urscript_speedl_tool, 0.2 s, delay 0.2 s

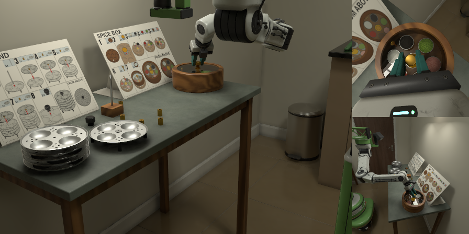R 89 435 1854, -15 80 58, 97 0 24, 29. Base. Camera 546, -1 35 94, 100 2 0

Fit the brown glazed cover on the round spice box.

speedl(in_tool([0.000, 0.000, 0.000, 0.00, 0.00, 0.00]), a=5)
rq_move(92)
set_base([0.000, 0.000, 0.00])
